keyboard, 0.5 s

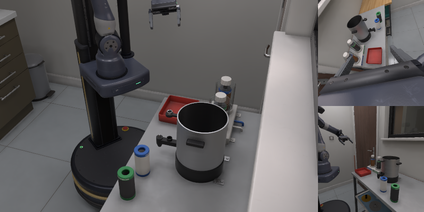R 19 586 1421, 3 57 -82, -99 13 5, 110. Base. Camera 957, -1 59 81, 100 1 0

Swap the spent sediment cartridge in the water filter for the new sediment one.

B 18 -30 4.1
